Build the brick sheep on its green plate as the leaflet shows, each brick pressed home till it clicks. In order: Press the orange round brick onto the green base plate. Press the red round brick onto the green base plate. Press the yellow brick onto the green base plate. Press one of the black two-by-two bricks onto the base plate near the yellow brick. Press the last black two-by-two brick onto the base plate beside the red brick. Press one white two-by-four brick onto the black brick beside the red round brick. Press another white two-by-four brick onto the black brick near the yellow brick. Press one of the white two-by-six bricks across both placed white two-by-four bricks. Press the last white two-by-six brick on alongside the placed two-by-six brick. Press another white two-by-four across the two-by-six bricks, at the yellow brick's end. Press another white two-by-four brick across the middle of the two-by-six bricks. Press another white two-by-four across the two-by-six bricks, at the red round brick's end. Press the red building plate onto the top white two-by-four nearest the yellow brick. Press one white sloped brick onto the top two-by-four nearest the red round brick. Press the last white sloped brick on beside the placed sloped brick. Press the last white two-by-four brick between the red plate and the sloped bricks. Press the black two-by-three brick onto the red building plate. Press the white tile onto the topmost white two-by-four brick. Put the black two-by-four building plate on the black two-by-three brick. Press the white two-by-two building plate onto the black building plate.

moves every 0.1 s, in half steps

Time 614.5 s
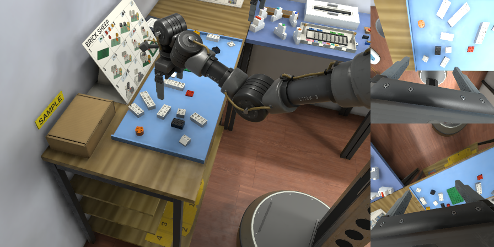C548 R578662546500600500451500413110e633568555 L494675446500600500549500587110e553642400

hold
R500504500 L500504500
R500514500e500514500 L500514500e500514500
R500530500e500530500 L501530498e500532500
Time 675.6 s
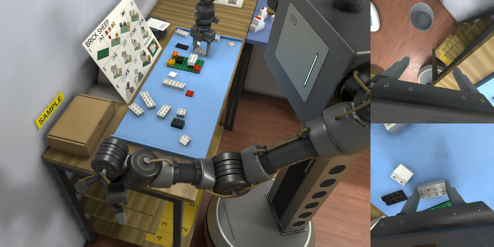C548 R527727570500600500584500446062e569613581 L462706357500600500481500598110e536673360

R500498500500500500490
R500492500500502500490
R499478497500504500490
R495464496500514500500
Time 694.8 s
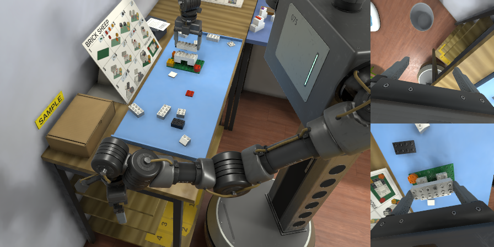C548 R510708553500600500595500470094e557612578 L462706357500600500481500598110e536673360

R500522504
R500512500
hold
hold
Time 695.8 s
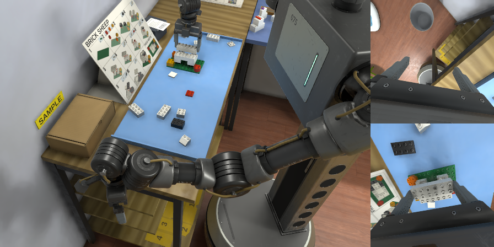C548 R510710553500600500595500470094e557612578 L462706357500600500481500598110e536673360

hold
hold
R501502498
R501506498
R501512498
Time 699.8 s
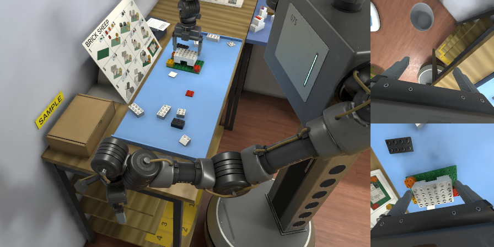C548 R509713552500600500595500470106e555613578 L462706357500600500481500598110e536673360

R496446522500502500500
R493460552500506500500
R491484580500510500500
R491506600500512500500
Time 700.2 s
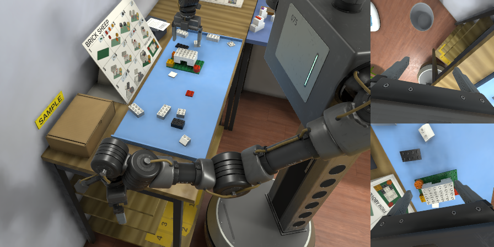C548 R508706561500600499594500467106e560612579 L462706356500600500481500598110e536673360

R488514607502514501471
R487518609502514501500
R487516609502514501500
R487516609500512500500
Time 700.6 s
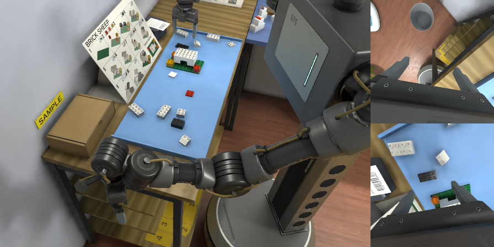C548 R506709582500600499591500458085e560612579 L462706357500600500481500598110e536673360

R488518611500512500500
R487520609503512499500
R487522602503512499500
R489534576502510501500
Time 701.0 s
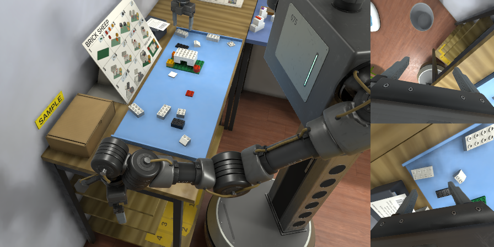C548 R504712601500600499588499452077e550614576 L462706357500600500481500598110e536673360

R493546552502508501500
R497544525
R500532509e480512491
R500516500
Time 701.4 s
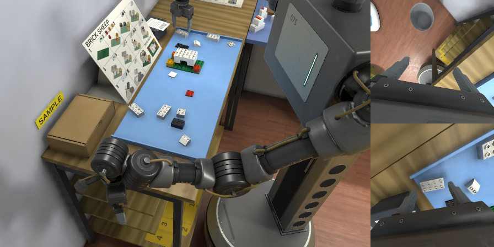C548 R503721610500600500585500448077e542619572 L462706357500600500481500598110e536673360

hold
hold
hold
R500514500
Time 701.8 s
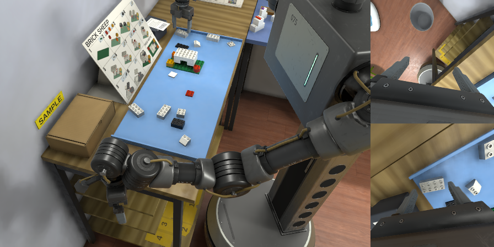C548 R503721610500600500585500448077e542619572 L462706357500600500481500598110e536673360

R501526498
R501530498
R501524498
R500514500
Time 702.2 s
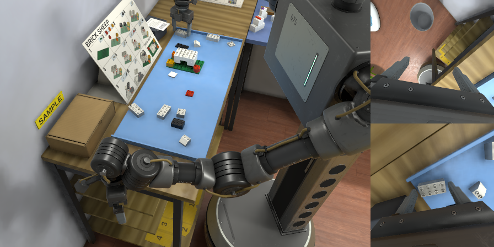C548 R503726610500600500585500448077e540622571 L462706357500600500481500598110e536673360

R501506498
R500502500
hold
R500500500
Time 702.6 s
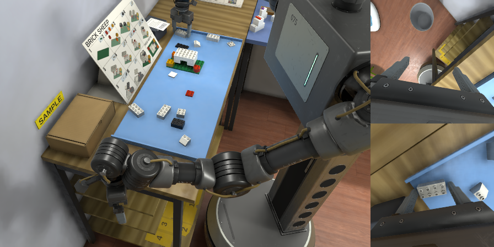C548 R503727610500600500585500448077e540623571 L462706357500600500481500598110e536673360

R500500500500500500460
R500498500500500500460
R500498500500500500460
R501498498500500500490
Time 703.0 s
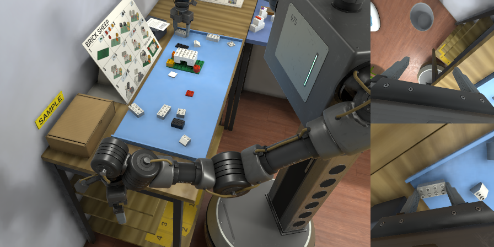C548 R503727610500600500585500448062e540623571 L462706357500600500481500598110e536673360

R501498498500500500490
R501486498500498500490
R500470496500494500500
R501456485500484500500
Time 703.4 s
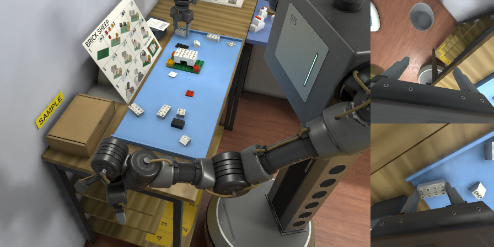C548 R503725610500600500586500449062e541621572 L462706357500600500481500598110e536673360

R499450473500472500500
R500456462500462500500
R500468458500458500500
R500480453498458499500
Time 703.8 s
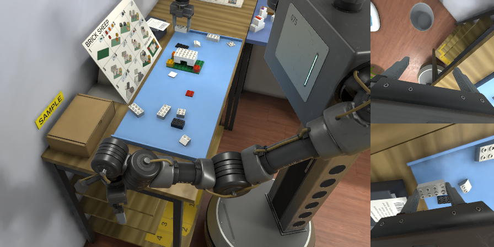C548 R503717604500600500594500467062e548615575 L462706356500600500481500598110e536673360

R498486453498460499500
R498486453500460500500
R499486451500458500500
R501484452500458500500
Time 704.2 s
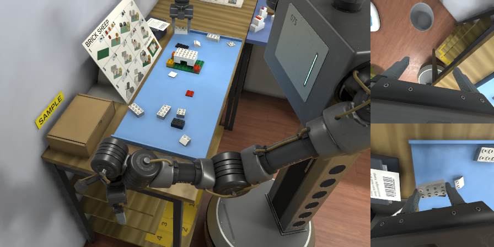C548 R502714594500600500600500498062e553613577 L462706357500600500481500598110e536673360

R499486451500460500500
R501486452500460500500
R499486451498458499500
R498486453498458499500
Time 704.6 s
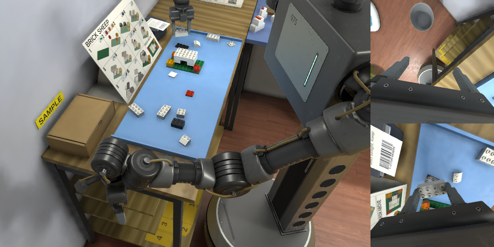C548 R502711584500600500597500526062e555612578 L462706357500600500481500598110e536673360

R498486453500458500500
R499486451500460500500
R499486451500460500500
R501486452500460500500
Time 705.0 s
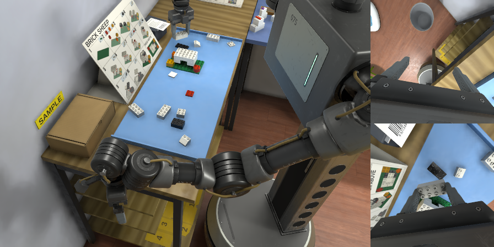C548 R502708576500600500587500549062e556612578 L462706357500600500481500598110e536673360

R501484452498460499500
R498484453498460499500
R498486453500458500500
R499486451500458500500
